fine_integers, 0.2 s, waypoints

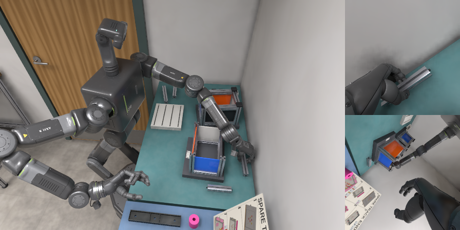R 300 -400 1130, 100 -4 0, 4 100 -1, 43, tips 15 17 124, 24 75 125, 6 76 125, -10 40 66, -22 39 59. L 665 33 870, 1 0 -100, -98 -22 -1, 19, tips 15 -27 125, 24 -62 125, 7 -61 125, -9 -40 59, -21 -40 54. Base. Camera 553 -731 1904, -25 66 -70, 94 33 -3
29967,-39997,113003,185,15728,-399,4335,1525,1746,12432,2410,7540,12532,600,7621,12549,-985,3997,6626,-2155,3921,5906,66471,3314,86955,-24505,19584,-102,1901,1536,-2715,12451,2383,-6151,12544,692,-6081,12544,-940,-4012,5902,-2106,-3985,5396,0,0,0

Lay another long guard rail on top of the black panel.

30052,-40009,112969,184,15737,-399,4347,1453,1711,12435,2407,7543,12530,597,7624,12546,-994,3998,6597,-2135,3922,5910,66543,3464,88732,-24513,19617,-20,415,1625,-4829,11829,2216,-5272,12265,615,-5106,12130,-1039,-4104,5710,-2086,-4019,5215,11,-4,0
